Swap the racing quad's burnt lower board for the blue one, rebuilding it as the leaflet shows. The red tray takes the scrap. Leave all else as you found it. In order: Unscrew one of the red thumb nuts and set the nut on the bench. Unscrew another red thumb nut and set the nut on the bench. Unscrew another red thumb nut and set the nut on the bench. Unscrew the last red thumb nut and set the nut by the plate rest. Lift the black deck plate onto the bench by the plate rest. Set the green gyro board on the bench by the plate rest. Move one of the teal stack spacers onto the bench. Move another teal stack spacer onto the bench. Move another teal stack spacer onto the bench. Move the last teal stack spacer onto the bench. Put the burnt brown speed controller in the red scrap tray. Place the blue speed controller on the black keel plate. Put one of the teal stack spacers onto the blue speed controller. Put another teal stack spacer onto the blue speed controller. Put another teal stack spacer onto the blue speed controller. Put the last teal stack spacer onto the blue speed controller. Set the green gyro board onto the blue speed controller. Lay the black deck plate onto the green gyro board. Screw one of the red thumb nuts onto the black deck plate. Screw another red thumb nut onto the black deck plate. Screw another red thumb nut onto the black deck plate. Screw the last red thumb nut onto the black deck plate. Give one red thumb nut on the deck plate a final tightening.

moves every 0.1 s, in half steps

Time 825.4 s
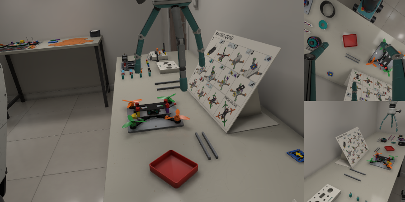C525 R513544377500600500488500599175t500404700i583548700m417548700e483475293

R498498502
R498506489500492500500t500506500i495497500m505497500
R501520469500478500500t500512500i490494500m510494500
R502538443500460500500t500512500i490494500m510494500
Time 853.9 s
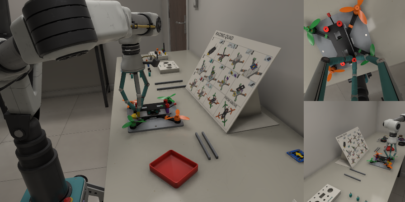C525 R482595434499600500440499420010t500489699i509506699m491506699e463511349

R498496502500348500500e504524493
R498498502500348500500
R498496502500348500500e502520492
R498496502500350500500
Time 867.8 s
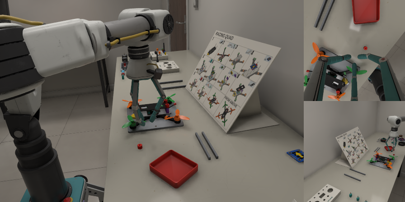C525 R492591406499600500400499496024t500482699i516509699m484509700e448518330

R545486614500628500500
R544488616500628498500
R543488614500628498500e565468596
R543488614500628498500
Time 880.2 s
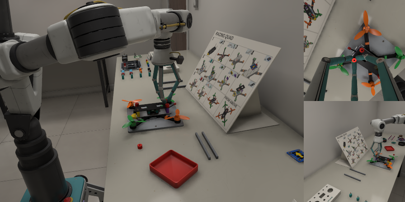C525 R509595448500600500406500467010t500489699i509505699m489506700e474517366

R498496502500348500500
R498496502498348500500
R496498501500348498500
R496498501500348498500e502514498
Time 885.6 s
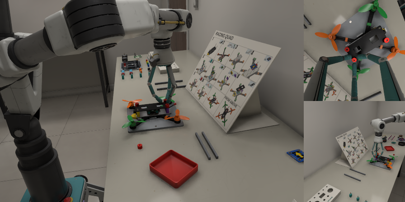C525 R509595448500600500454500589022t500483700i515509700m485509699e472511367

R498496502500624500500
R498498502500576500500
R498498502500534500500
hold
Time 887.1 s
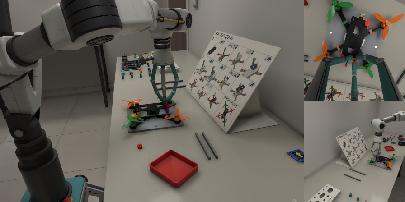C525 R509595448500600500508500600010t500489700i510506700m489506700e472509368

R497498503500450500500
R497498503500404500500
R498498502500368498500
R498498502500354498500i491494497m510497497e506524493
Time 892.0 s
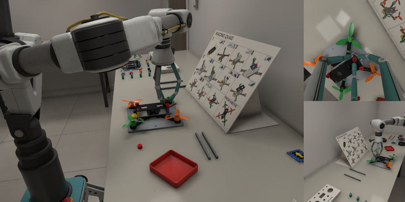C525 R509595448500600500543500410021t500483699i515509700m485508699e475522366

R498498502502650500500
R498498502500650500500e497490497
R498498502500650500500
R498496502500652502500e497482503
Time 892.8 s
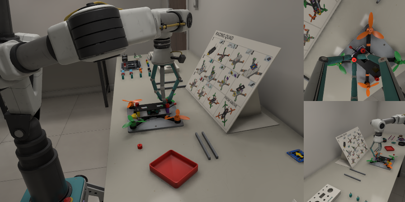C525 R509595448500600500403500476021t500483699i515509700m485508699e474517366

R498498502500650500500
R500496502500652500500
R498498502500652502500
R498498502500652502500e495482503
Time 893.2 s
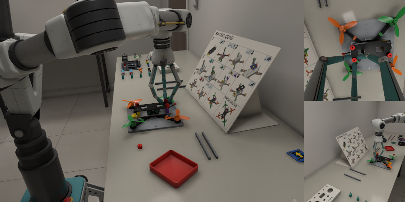C525 R509595448500600500420500560021t500483699i515509700m485508699e473513366

R498498502500650500500
R498498502500650500500
R498496502500624500500
R498498502500578500500
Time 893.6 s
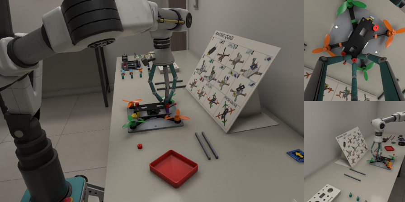C525 R509595448500600500493500600021t500483699i515509700m485508699e472510367

hold
R498498502500510500500
hold
hold
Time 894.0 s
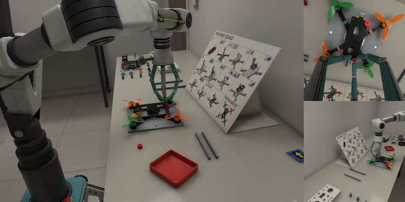C525 R509595448500600500509500600021t500483699i515509700m485508699e472509367

Rt500502500i497498499m502499500
Rt500504500i495497499m504498500
Rt500504500i495497500
Rt500504500i496498500m504498500
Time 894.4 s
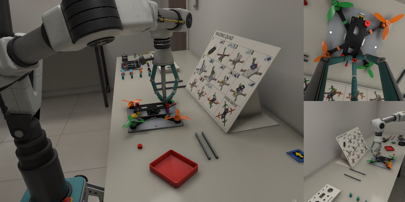C525 R509595448500600500509500600014t500487699i511506700m488507700e472509367

Rt500504500i501500500m500501500
Rt500504501
Rt500501500i496498499m503498499
Rt500504498i491495497m509495497
Rt500508496i487493495m513492495
hold
R498496502500492500500m511494496
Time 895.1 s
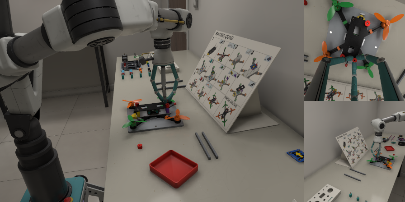C525 R509595448500600500509500600010t500490699i510506699m489506699e472509367

R497496503500450500500
R497496503500404500500i489493496m512495496e503516495
R498496502500368500500
R498496502500354498500
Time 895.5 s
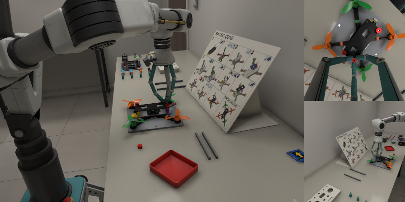C525 R509595448499600501465499594010t500490699i509505699m488506699e472511367

R498496502500350498500
R498496502500348498500e503518495
R497498503498348498500
R497496503498348498500
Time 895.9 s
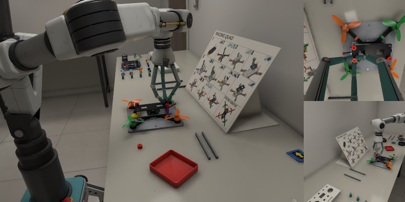C525 R509595448500600501405500532010t500490699i510505699m488506699e473514366

R497498503498350500500
R498498502500350500500
R498496502500348500500
R496496501500348500500e503516497
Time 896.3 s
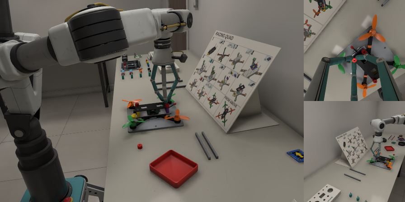C525 R509595448500600501415500447010t500490699i510504699m489505699e474518366

R496496501500348498500
R496498501500350498500
R496498501500348498500
R496498501498348500500
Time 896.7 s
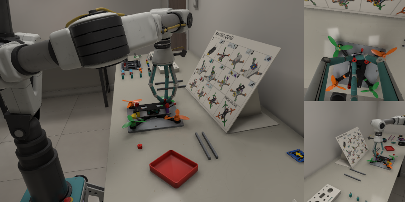C525 R509595448500600501488501401010t500490699i510504699m489505699e474521365

R496496501498348500500e502514498
R498496502500350500500
R498496500500350500500
R498494500500350500500t500507498m512493495
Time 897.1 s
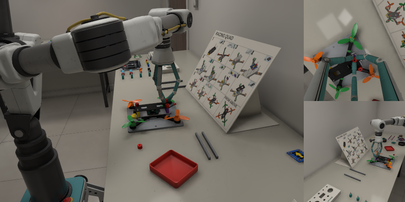C525 R509595448499600501570501428010t500490699i510504699m489506699e475523365

R498492502500348498500e502510500
R498492502500348498500e500508498
R498492502500348498500e500508498
R498492502500358500500e502510500
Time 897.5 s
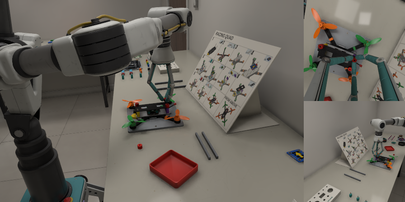C525 R509594448500600501600500509010t500490699i510504699m489505699e475525365

R498496502498398500500
hold
hold
R498496502500496500500
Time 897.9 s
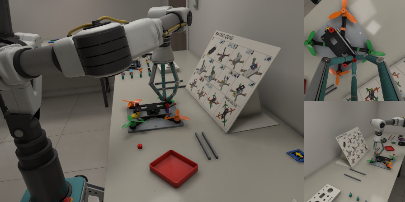C525 R509594448500600500586500551010t500490699i510504699m489505699e475525365

hold
hold
hold
R498484498
R496470491500506500500
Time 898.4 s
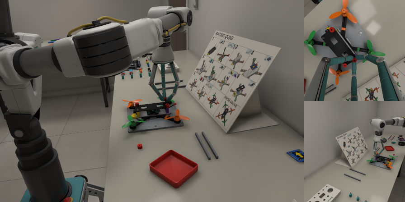C525 R509593448499600500586500552010t500490699i510504699m489505699e475525365

R491464467500530500500
R482470443500562500500
R479484420500596500500
R477496407500620500500e455498416
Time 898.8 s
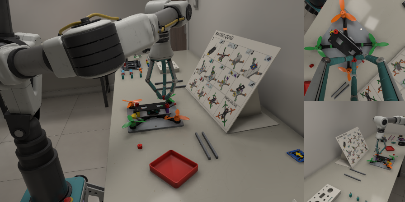C525 R507588440500600501597500524010t500490699i510504699m489505699e471523358

R474504402500632500500e447498413
R474508402500636502500
R472508402500638502500
R474508402500638502500
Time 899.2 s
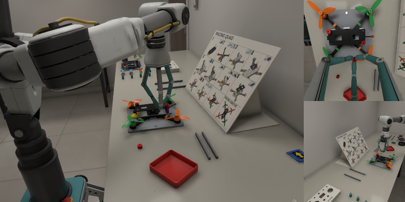C525 R503590423500600501586501448010t500490699i510504699m489505699e462523343

R474508402498638502500e437510425
R474508402498638502500e432512426
R474510404498638502500e429512429
R475516407500638500500e430518436
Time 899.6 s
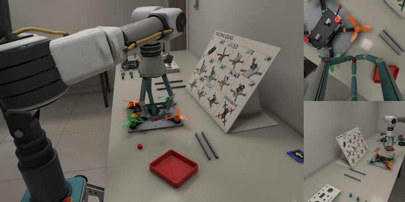C525 R499591405500600501521501402010t500490699i510504699m489505699e451525330

R478536422500636500500e438524446
R482556441500632500500e452526459
R489566467498608502500
R495562487500578500500
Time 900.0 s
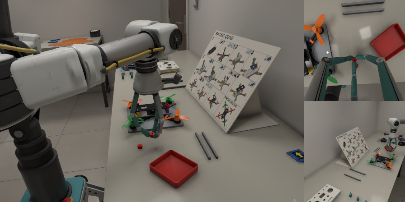C525 R496600394500600501448500415010t500490699i510504699m489505699e442529323

R498546500500544500500
R498530502
R498516502
hold
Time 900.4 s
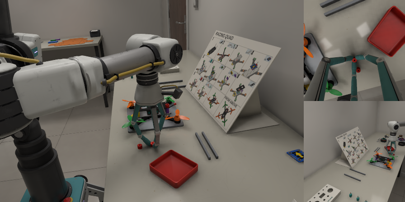C525 R496607393500600501432500427010t500490699i510504699m489505699e442531322

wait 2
Rt500503499i494497498m506496498
Rt500501500i500500501m500500501
Rt500499500i501501500m499501500
Rt500498500i502501500m499501500
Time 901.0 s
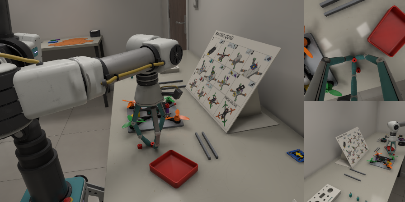C525 R496607393500600501432500427012t500489699i511505700m487506700e442531322

Rm498501499
Rt500497500i503502500m498502500
Rt500496500i505504500m496504500
Rt500496500i506505500
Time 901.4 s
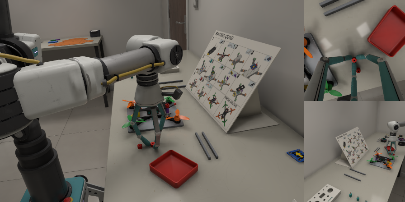C525 R496607393500600501432500426018t500485699i513506699m486507699e442531322

Rt500497500i505505500
Ri503503501m498502501
hold
Rt500501500i500501500m501500500
Rt500505499i494497498m506496498
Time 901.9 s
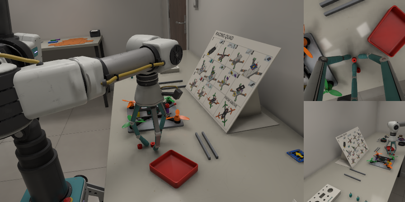C525 R496607393500600501432500426025t500482699i517510699m483510699e442531322

Rt500509497i489494496m512493496
Rt500498501i500499501m499500501
Rm495503502
Rt500494502i505503503m494504503
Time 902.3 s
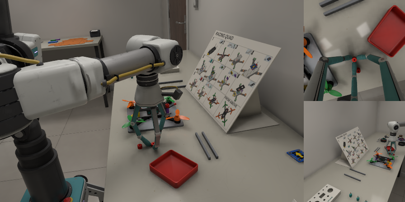C525 R496607393500600501432500426019t500484699i514508699m486508699e442531322

R498494502500502500500m497502501
R498472502500514500500t500498500
R497446505500530500500
R492420525500562500500t500501500i500500499
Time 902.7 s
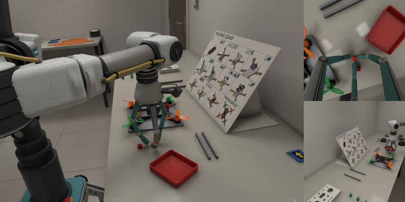C525 R496603393500600501427500431025t500481700i516510700m484510700e442530322

R485416550500594500500m501500499e520462521
R476432581500616502500t500501500
R467456603500626502500
R464474619500628502500
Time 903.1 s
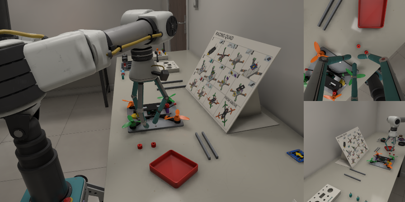C525 R493592404500600501401500485024t500482700i516509699m485509699e448524328

R462482625500630500500e561462567
R462484625500630500500e561456577
R461484622500630500500e558454582
R463486621502628502500e555460586
